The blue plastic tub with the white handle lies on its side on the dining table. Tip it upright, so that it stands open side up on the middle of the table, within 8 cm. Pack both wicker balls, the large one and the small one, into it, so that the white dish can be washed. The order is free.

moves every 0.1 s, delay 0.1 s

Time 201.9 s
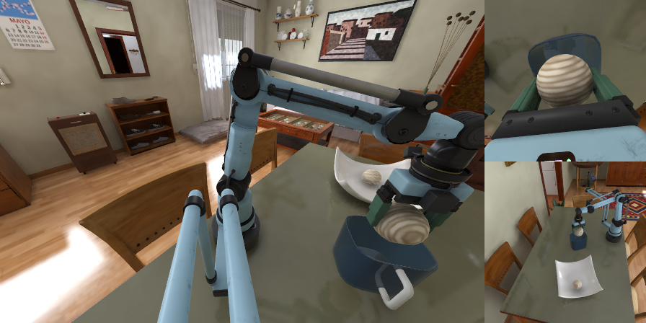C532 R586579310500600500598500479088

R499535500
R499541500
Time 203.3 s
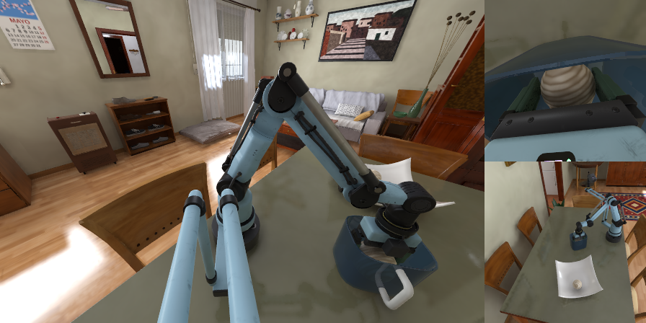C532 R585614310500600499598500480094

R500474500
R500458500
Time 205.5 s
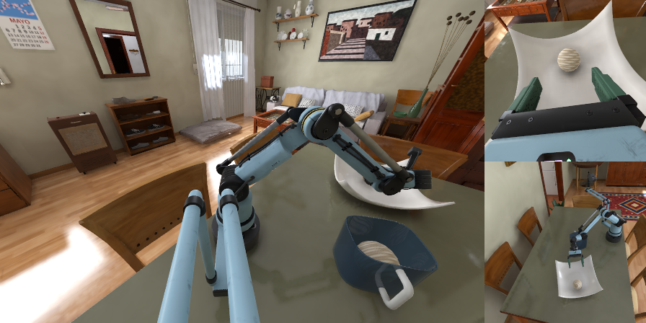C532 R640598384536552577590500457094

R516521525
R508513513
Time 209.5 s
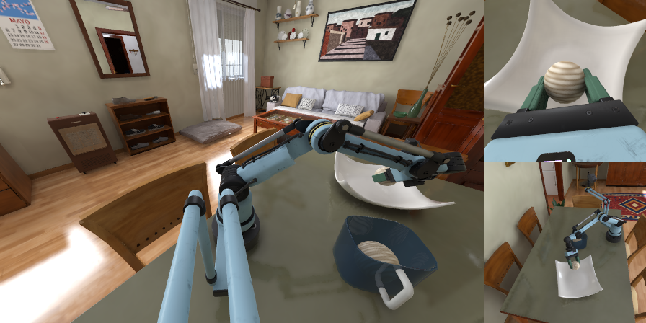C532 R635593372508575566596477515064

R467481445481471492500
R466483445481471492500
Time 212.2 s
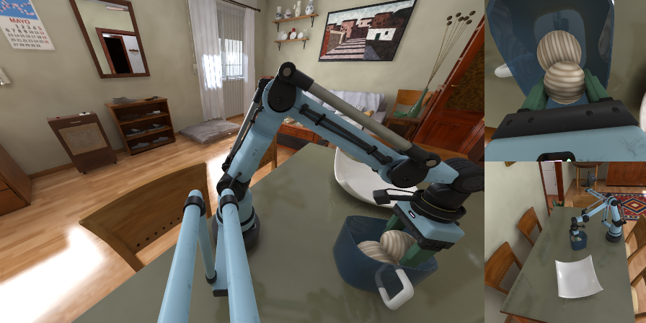C532 R596599308500600500520500598063

R499514501
hold
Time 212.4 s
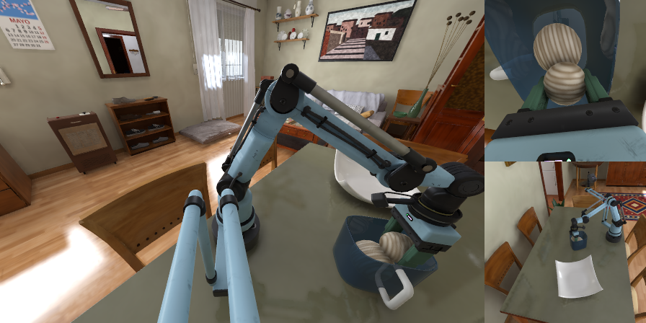C532 R596602308500600500520500598062

R500503500
hold
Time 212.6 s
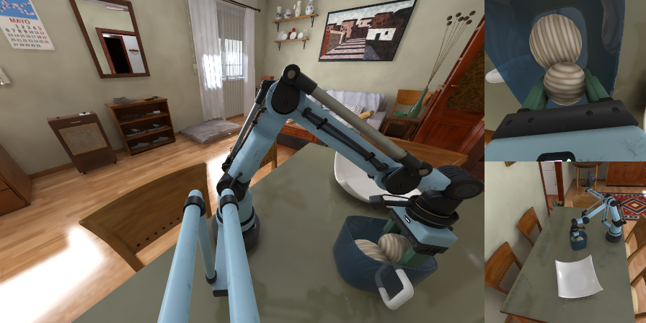C532 R596603308500600500520500598071

hold
hold
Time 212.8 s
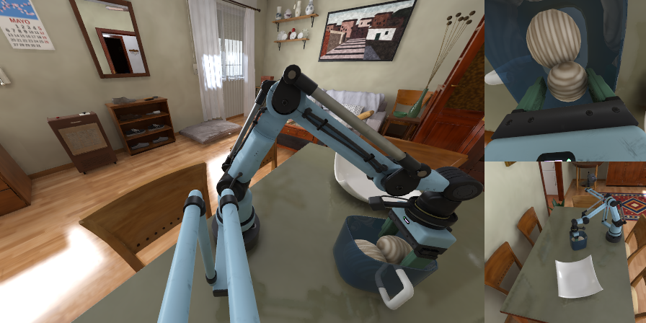C532 R596604308500600500520500598075

hold
R500487500
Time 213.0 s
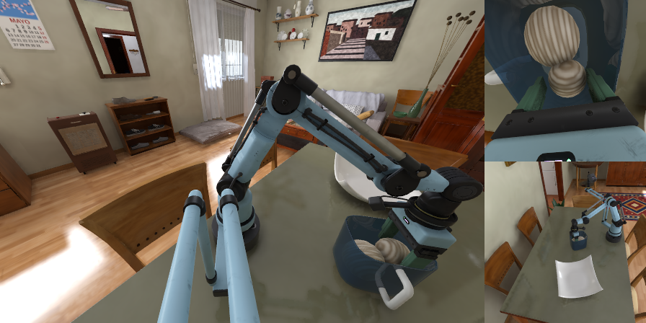C532 R596604308500600500520500598075

R500474500
R500459500500500499500
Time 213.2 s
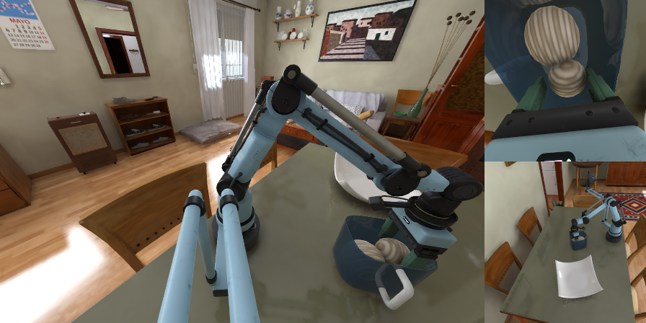C532 R596603308500600500520500598075

R501452500499500497500
R502452500497500490500
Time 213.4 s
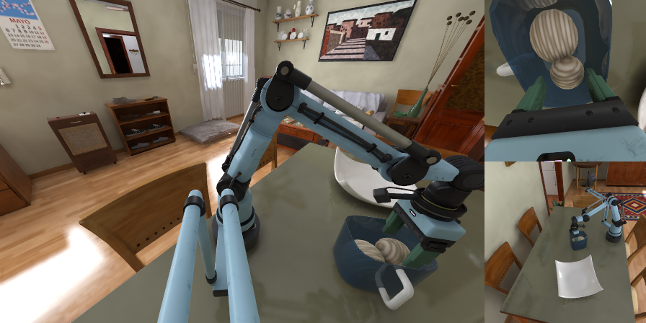C532 R596596308501600500520500598075

R502457500495500484500
R501462500494500480500
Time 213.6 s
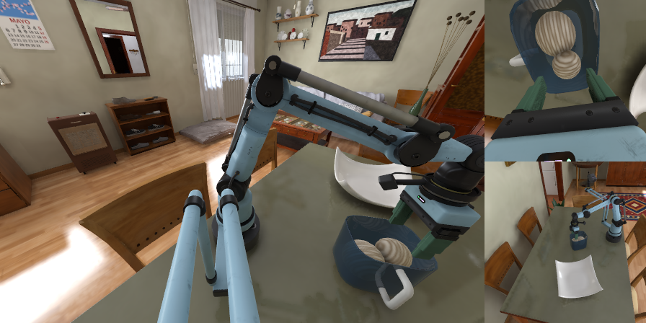C532 R596584308508600498520501598075

R500464500494500480519
R499470500495500483500
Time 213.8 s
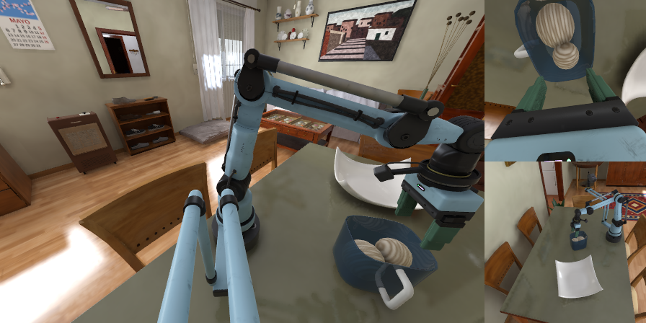C532 R596577308521598494520502598075

R499477500496500487500
R499487500498500492500
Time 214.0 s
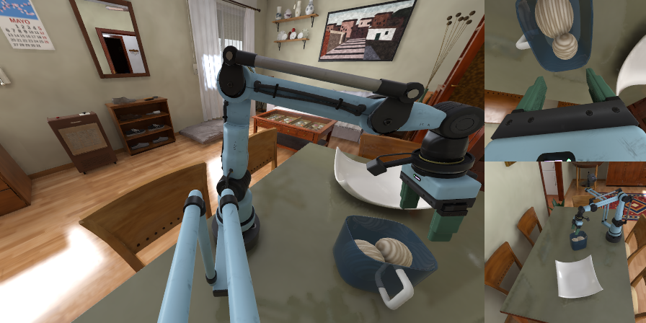C532 R596572308529595491520503598075

hold
hold
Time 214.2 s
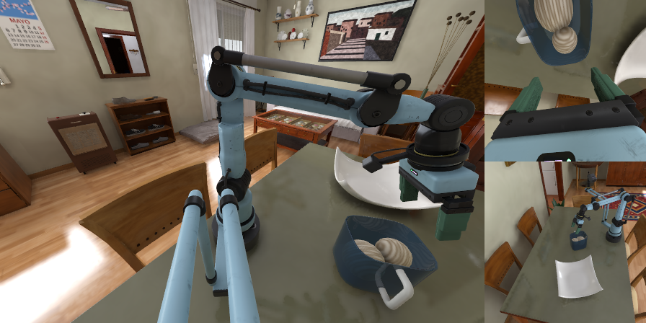C532 R596569308535593490520503598094

hold
hold
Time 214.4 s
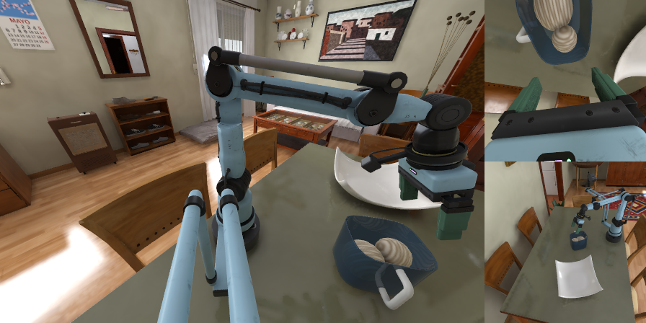C532 R596569308536593490520503598094

hold
hold
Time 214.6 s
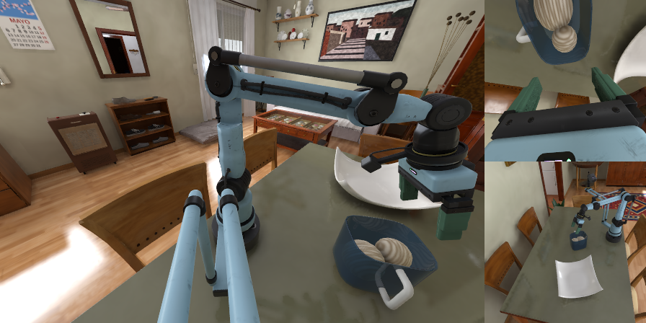C532 R596569308536593490521503598094

hold
hold
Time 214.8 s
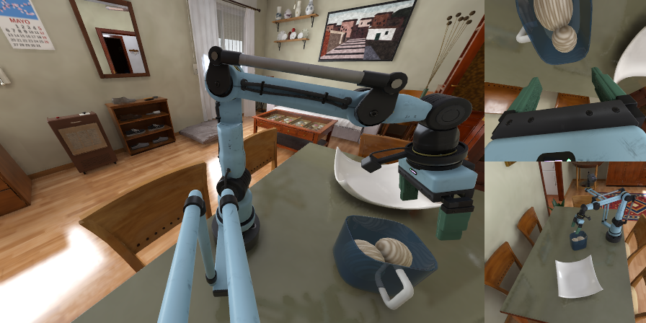C532 R596569308536593490521503598094

hold
hold
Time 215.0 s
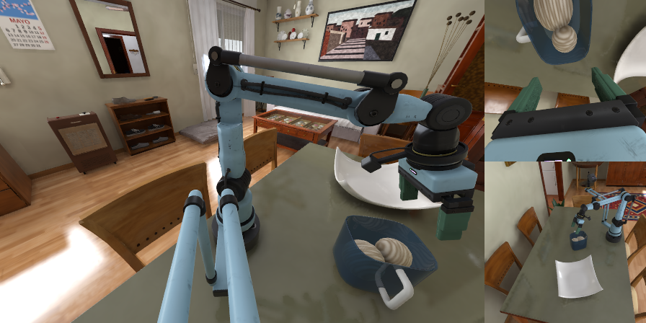C532 R596569308536593490520503598094

done
